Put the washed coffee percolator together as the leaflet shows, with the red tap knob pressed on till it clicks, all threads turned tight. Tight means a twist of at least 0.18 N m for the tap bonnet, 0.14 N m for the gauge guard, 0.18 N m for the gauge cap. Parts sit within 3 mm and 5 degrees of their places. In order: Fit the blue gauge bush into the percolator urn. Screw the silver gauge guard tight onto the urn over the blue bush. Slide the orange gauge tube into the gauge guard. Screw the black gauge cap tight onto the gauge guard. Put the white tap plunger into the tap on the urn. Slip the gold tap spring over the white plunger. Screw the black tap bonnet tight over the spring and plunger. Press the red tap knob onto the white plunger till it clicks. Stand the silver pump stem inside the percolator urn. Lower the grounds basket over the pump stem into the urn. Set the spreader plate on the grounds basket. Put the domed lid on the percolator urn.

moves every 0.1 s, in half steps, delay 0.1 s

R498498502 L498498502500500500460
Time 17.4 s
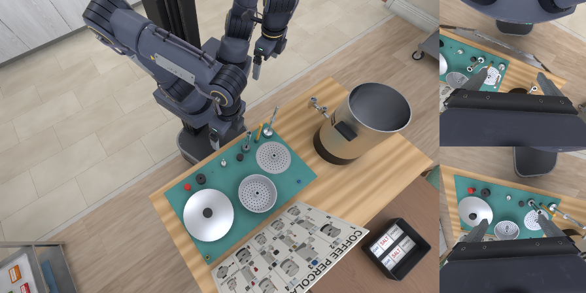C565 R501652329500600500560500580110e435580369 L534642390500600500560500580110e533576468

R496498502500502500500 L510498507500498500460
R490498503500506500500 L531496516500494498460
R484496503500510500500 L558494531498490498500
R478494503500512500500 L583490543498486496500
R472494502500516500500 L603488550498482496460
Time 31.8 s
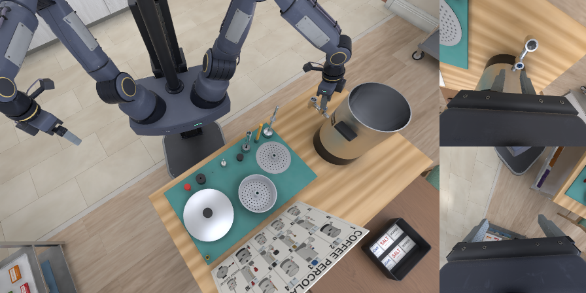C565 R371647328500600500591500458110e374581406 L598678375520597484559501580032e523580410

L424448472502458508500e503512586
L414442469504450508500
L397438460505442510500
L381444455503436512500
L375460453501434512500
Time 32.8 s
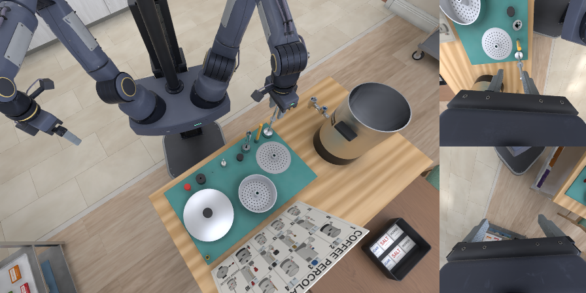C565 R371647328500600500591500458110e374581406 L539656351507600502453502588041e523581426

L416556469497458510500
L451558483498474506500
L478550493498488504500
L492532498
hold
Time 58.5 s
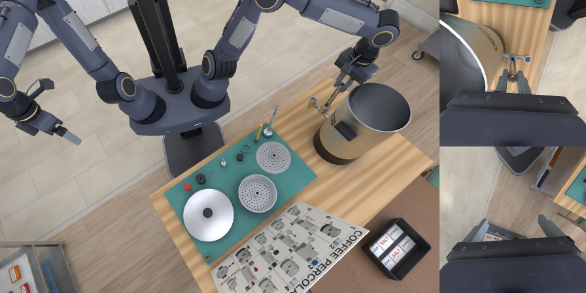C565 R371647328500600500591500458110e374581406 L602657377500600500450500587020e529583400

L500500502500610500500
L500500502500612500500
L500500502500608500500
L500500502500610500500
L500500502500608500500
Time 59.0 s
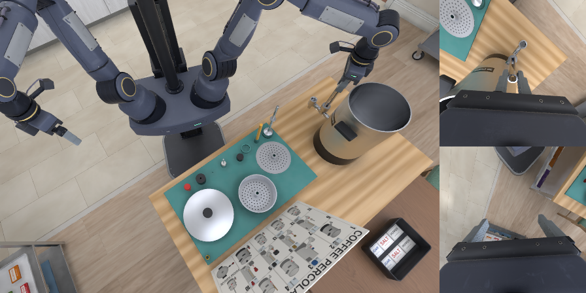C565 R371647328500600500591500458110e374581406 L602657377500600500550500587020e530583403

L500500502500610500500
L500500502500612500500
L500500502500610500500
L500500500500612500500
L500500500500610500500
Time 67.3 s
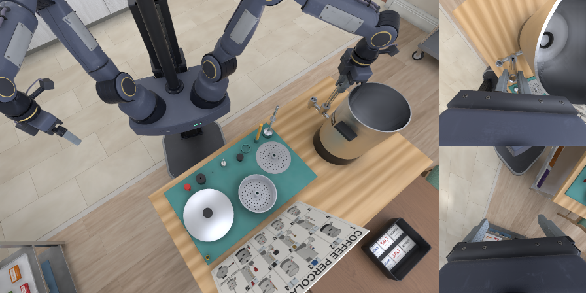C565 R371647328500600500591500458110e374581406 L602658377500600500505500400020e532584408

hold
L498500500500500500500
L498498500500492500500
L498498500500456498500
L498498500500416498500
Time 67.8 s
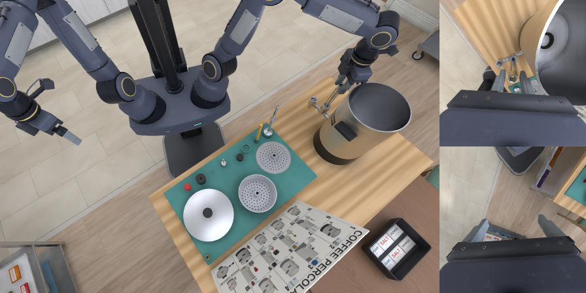C565 R371647328500600500591500458110e374581406 L603658377500600500508500400031e532584408

L498498500500396500500
L498498502500394500500
L498500502500392500500
L498498502500392500500e495498488
L498498500500392500500
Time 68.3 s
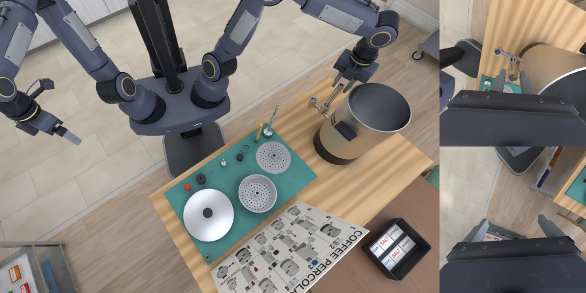C565 R371647328500600500591500458110e374581406 L602658378500600500583500444031e532583407

L498498498500394500500
L500500502500392500500
L500500502500392500500
L498498500500394500500
L498498500500392500500
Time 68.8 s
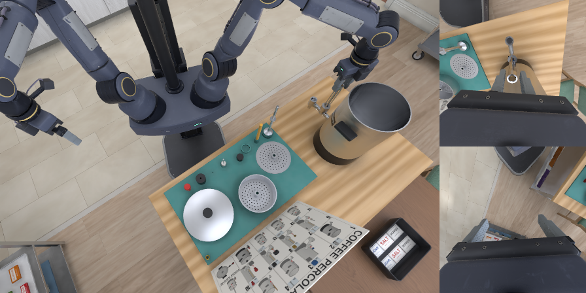C565 R371647328500600500591500458110e374581406 L603658377500600500592500540031e531583404

L498498502500394500500
L498500502500396500500
L498500500500392500500
L498498500500392500500
L498498502500396500500
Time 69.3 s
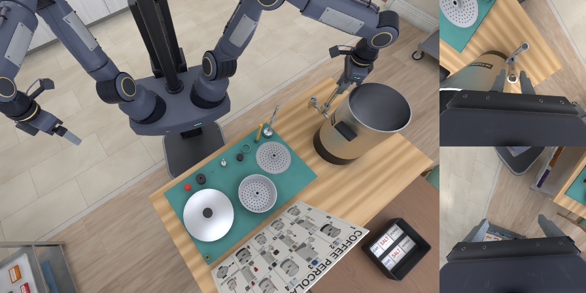C565 R371647328500600500591500458110e374581406 L602658377500600500524500597031e530583402

L498498502500394500500
L498498500500392500500
L500498500500392498500e493500482
L500500502500392498500
L498500502500394500500
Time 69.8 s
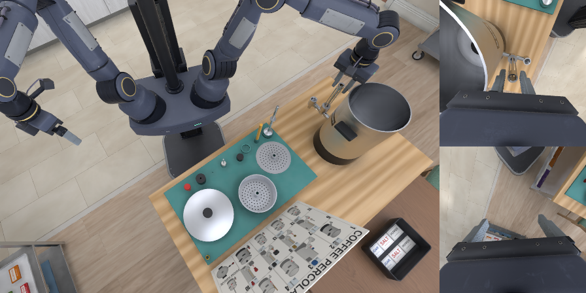C565 R371647328500600500591500458110e374581406 L603658377500600500425500566031e529583399

L498498502500394500500
L498498500500402500500
L498498500500438500500
hold
hold
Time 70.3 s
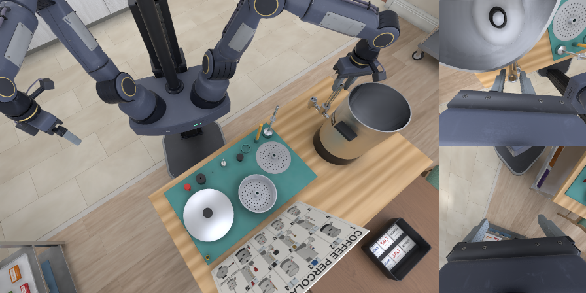C565 R371647328500600500591500458110e374581406 L602658377500600500401500485031e528583395

hold
L498500502500500500469
hold
hold
hold
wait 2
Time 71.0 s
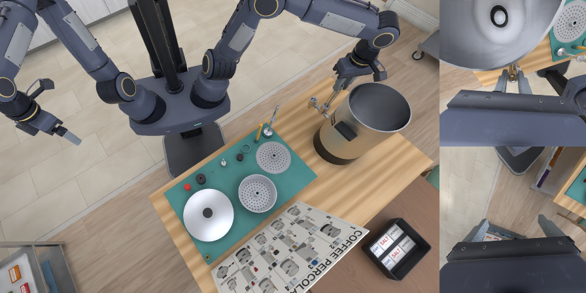C565 R371647328500600500591500458110e374581406 L602658377500600500401500484021e528583395

L498498500498526500500
L498498500498572500500
L498498500500606500500
L498498502500616500500
L498498502500614500500
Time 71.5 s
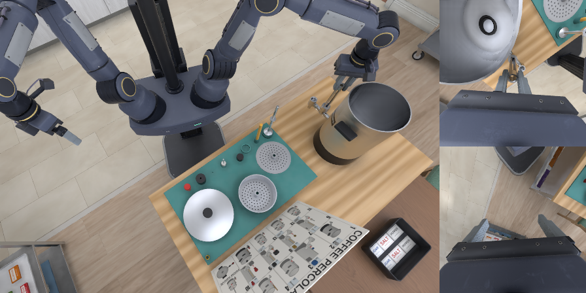C565 R371647328500600500591500458110e374581406 L602658377500600500405500530020e529583398

L498498500500616500500
L498498500498618500500
L498498502498616500500
L498498502500614500500
L498498502500616500500
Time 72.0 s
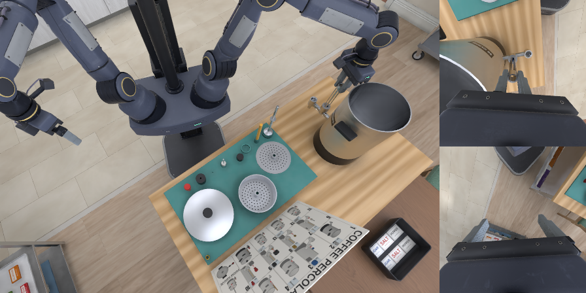C565 R371647328500600500591500458110e374581406 L602658377500600500472500596020e530583402

L498498502500616500500
L498498502500618500500
L498498502500616500500
L498498502500616500500
L498498502500614500500
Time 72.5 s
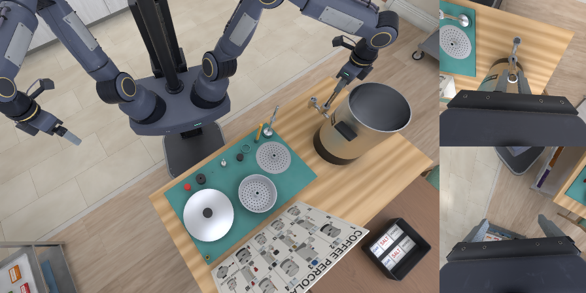C565 R371647328500600500591500458110e374581406 L602658377500600500580500560020e531583405

L498498502500616500500
L498498502500616500500
L498498502500618500500
L498498502500614500500
L498498502500618500500
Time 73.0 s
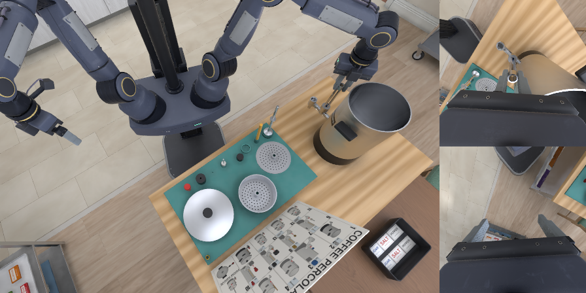C565 R371647328500600500591500458110e374581406 L602658377500600500591500458020e531583406

L498498502500616500500
L498498502500616500500
L498498502500590500500
L498498502500544500500
L500498502500512500500
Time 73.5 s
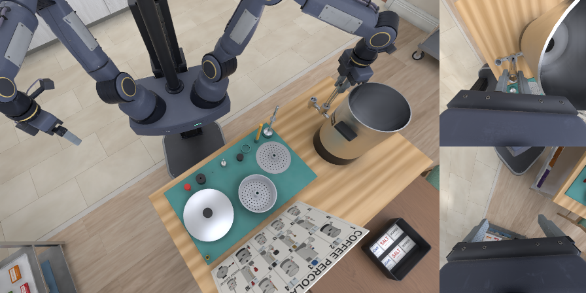C565 R371647328500600500591500458110e374581406 L602658377500600500517500401020e532584408

hold
hold
L498498502500500500510
hold
hold
hold
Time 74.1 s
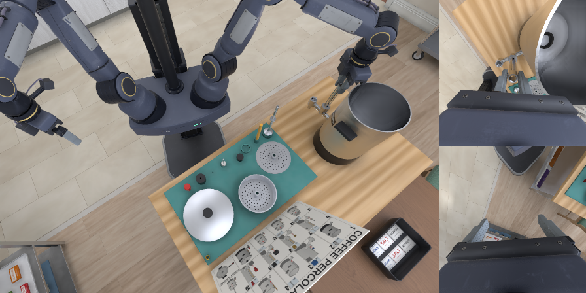C565 R371647328500600500591500458110e374581406 L602658377500600500505500400029e532584408

L498500500500476500500
L500500500500432500500
L500498500500404500500
L498498500500396500500
L498498500500394500500
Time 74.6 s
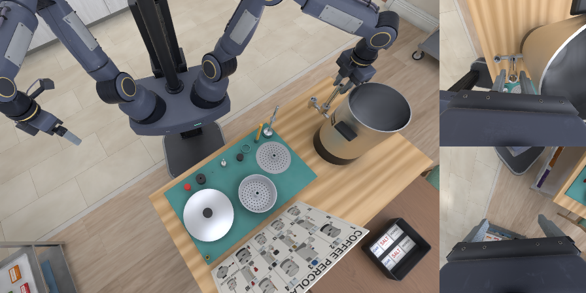C565 R371647328500600500591500458110e374581406 L603658377500600500547500412030e532584407

L498498502500392500500
L498498502500394500500e495498488
L498500502500396500500
L498500500500394500500
L498498500500392500500
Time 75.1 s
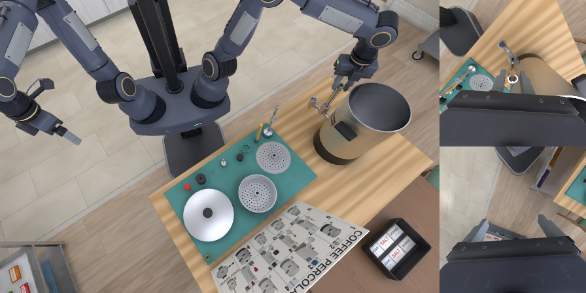C565 R371647328500600500591500458110e374581406 L602658377500600500600500491030e531583405

L498498500500392500500
L498498502500396500500
L498498502500394500500
L498500502500392500500
L498500500500394500500
